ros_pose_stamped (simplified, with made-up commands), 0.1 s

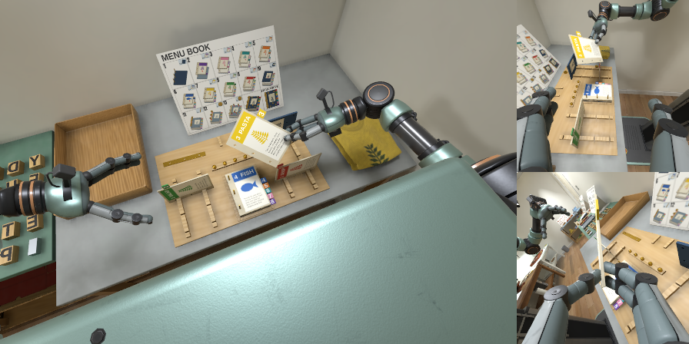R 423 -241 246, 16 91 -38, 73 -37 -58, 0, tips 0 -8 144, 12 6 146, -12 6 146. L 381 143 317, 0 -87 -50, -100 0 0, 126, tips 0 75 145, 12 -74 147, -12 -74 147. Base. Camera 110 -24 777, 41 -16 -90, -37 -93 0
right_pose: {position: {x: 0.4227, y: -0.2405, z: 0.2456}, orientation: {x: -0.777, y: -0.295, z: -0.283, w: 0.479}}
right_gripper: {position: 0.0000}
right_thumb: {thumb_x: 0.0000, thumb_y: -0.0082, thumb_z: 0.1440}
right_index: {index_x: 0.0115, index_y: 0.0063, index_z: 0.1456}
right_middle: {middle_x: -0.0115, middle_y: 0.0064, middle_z: 0.1462}
left_pose: {position: {x: 0.3807, y: 0.1434, z: 0.3168}, orientation: {x: 0.612, y: -0.613, z: 0.354, w: 0.354}}
left_gripper: {position: 0.1261}
left_thumb: {thumb_x: 0.0000, thumb_y: 0.0751, thumb_z: 0.1455}
left_index: {index_x: 0.0115, index_y: -0.0741, index_z: 0.1465}
left_middle: {middle_x: -0.0115, middle_y: -0.0741, middle_z: 0.1465}
base: {forward: 0.0000, left: 0.0000, turn_left: 0.000}

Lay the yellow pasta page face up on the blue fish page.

right_pose: {position: {x: 0.3986, y: -0.2140, z: 0.2289}, orientation: {x: -0.776, y: -0.179, z: -0.282, w: 0.535}}
right_thumb: {thumb_x: 0.0000, thumb_y: 0.0164, thumb_z: 0.1286}
right_index: {index_x: 0.0115, index_y: -0.0125, index_z: 0.1350}
right_middle: {middle_x: -0.0115, middle_y: -0.0154, middle_z: 0.1345}
left_pose: {position: {x: 0.3808, y: 0.1436, z: 0.3166}, orientation: {x: 0.612, y: -0.613, z: 0.354, w: 0.354}}
left_thumb: {thumb_x: 0.0000, thumb_y: 0.0752, thumb_z: 0.1454}
base: {forward: 0.0000, left: 0.0001, turn_left: 0.000}
